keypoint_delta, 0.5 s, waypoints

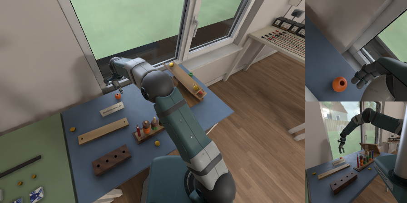R -225 642 561, 16 96 -22, -57 28 77, 52, tips 15 13 124, 24 80 125, 7 81 125. Base. Camera 1530, 0 81 59, 100 0 0

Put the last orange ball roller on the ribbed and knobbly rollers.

R469535516506499498498502504t500500500i500500500m500501500 B500500500
